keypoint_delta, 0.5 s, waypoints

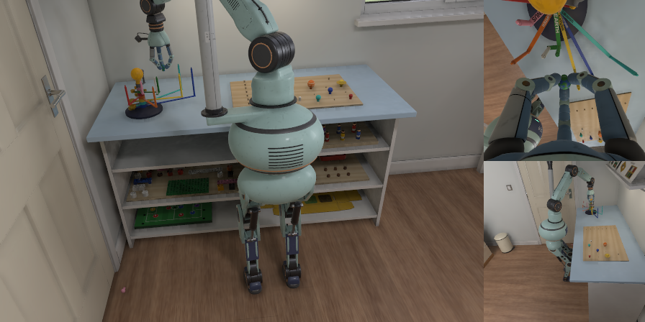R -367 544 1627, 0 100 0, 65 0 76, 14, tips 0 -14 146, 13 7 146, -14 8 146. Base. Camera 1536, -3 54 84, 100 5 0

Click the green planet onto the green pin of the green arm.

R467494492507501512489501490t500519489i478487484m525485482
